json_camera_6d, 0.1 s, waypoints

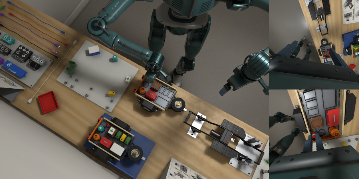R 96 -67 1277, 0 31 95, -52 81 -27, 13. L 397 -13 955, 1 32 95, -89 43 -14, 110. Base. Camera 2172, 0 -32 -95
{"right": {"position": [0.096, -0.067, 1.277], "rotation": [0.857, 0.492, -0.155, -0.515, 0.815, -0.266], "gripper": 0.013}, "left": {"position": [0.397, -0.013, 0.955], "rotation": [0.456, 0.841, -0.290, -0.890, 0.434, -0.142], "gripper": 0.110}, "base": [0.000, 0.000, 0.000]}

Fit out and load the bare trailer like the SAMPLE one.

{"right": {"position": [0.096, -0.057, 1.304], "rotation": [0.858, 0.491, -0.154, -0.514, 0.816, -0.265], "gripper": 0.000}, "left": {"position": [0.397, -0.013, 0.956], "rotation": [0.456, 0.841, -0.290, -0.890, 0.434, -0.142], "gripper": 0.110}, "base": [0.000, -0.001, 0.001]}
